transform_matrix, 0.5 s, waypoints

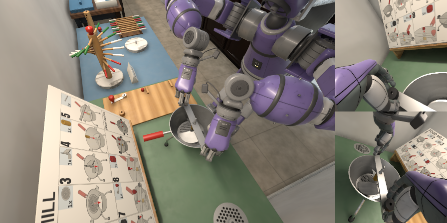R 516 -42 959, 0 -1 -100, 85 52 0, 31, tips 15 23 124, 24 69 125, 6 70 125, -10 40 65. L 601 157 959, 0 -1 -100, -86 -51 0, 30, tips 15 -24 124, 24 -70 125, 6 -69 126, -10 -40 65. Base. Camera 823 220 1448, -35 -44 -83, -78 63 0
right matrix: -0.519 0.855 0.003 0.516 0.855 0.519 -0.007 -0.042 -0.008 -0.001 -1.000 0.959; gripper: 0.031; thumb: 0.015 0.023 0.124; index: 0.024 0.069 0.125; middle: 0.006 0.070 0.125; ring: -0.010 0.040 0.065
left matrix: 0.514 -0.858 0.005 0.601 -0.857 -0.514 -0.011 0.157 0.012 0.002 -1.000 0.959; gripper: 0.030; thumb: 0.015 -0.024 0.124; index: 0.024 -0.070 0.125; middle: 0.006 -0.069 0.126; ring: -0.010 -0.040 0.065
base: 0.000 0.000 0.000

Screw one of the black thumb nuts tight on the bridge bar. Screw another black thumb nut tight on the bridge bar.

right matrix: -0.812 0.583 0.004 0.518 0.583 0.812 0.006 -0.041 0.001 0.007 -1.000 0.959
left matrix: 0.814 -0.581 0.001 0.600 -0.581 -0.814 -0.001 0.156 0.001 0.000 -1.000 0.960; gripper: 0.031; thumb: 0.015 -0.024 0.125; index: 0.024 -0.069 0.125
